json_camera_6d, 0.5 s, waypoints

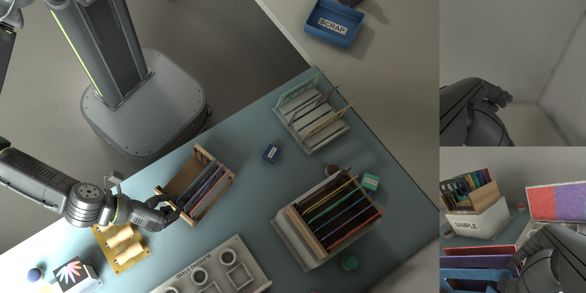R -96 123 949, 60 -31 74, 66 71 -24, 3, tips 13 28 104, 13 50 105, 6 36 61, -8 35 53, -19 34 48. L 224 -404 807, 47 86 21, -85 50 -15, 81, tips 13 10 103, 18 -89 104, 3 -89 105, -11 -90 102, -24 -88 86. Base. Camera 1030, -1 -35 -94
{"right": {"position": [-0.096, 0.123, 0.949], "rotation": [0.452, -0.630, -0.631, 0.662, 0.711, -0.236], "gripper": 0.003, "thumb": [0.013, 0.028, 0.104], "index": [0.013, 0.050, 0.105], "middle": [0.006, 0.036, 0.061], "ring": [-0.008, 0.035, 0.053], "little": [-0.019, 0.034, 0.048]}, "left": {"position": [0.224, -0.404, 0.807], "rotation": [0.236, 0.106, -0.966, -0.851, 0.502, -0.153], "gripper": 0.081, "thumb": [0.013, 0.010, 0.103], "index": [0.018, -0.089, 0.104], "middle": [0.003, -0.089, 0.105], "ring": [-0.011, -0.090, 0.102], "little": [-0.024, -0.088, 0.086]}, "base": [0.000, 0.000, 0.000]}

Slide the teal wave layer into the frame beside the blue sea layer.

{"right": {"position": [-0.105, 0.123, 0.928], "rotation": [0.456, -0.636, -0.623, 0.661, 0.710, -0.241], "gripper": 0.003, "thumb": [0.013, 0.028, 0.104], "index": [0.013, 0.050, 0.105], "middle": [0.006, 0.036, 0.061], "ring": [-0.008, 0.034, 0.055], "little": [-0.018, 0.034, 0.049]}, "left": {"position": [0.224, -0.404, 0.807], "rotation": [0.236, 0.105, -0.966, -0.851, 0.502, -0.153], "gripper": 0.081, "thumb": [0.013, 0.010, 0.103], "index": [0.018, -0.089, 0.104], "middle": [0.003, -0.089, 0.105], "ring": [-0.011, -0.090, 0.102], "little": [-0.024, -0.088, 0.086]}, "base": [0.000, 0.000, 0.000]}
